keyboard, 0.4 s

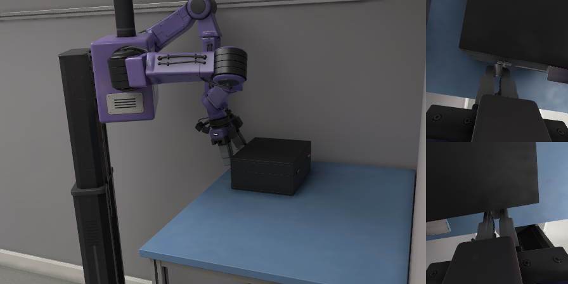R 29 525 1541, 18 98 -9, -40 -1 -92, 12. L 88 528 1686, 49 85 -20, -39 0 -92, 12. Base. Camera 608, -1 28 96, 100 5 0

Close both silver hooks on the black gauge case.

R> w1 z14 L> z14
